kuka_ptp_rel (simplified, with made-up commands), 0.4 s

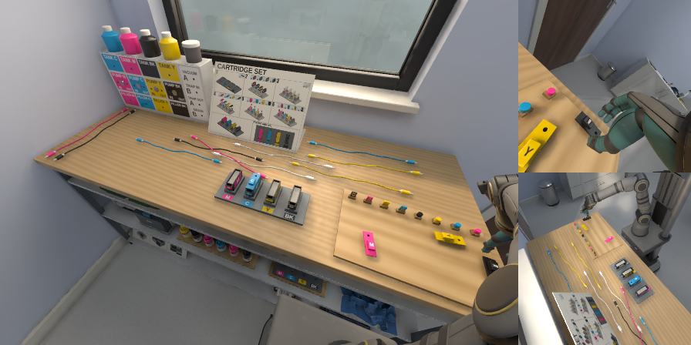R joints 28 7 2 104 -40 60 85, 396 -267 83, -1 1 -100, -5 -100 -1, 35, tips 13 16 104, 21 63 106, 5 63 106. Torso joints 378. Base. Camera 15 187 552, 65 25 -72, 36 -93 0

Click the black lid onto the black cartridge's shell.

PTP_REL {A1 0.14, A2 2.19, A3 -0.90, A4 1.06, A5 -1.25, A6 -2.88, A7 2.03}
GRIP(35.4)
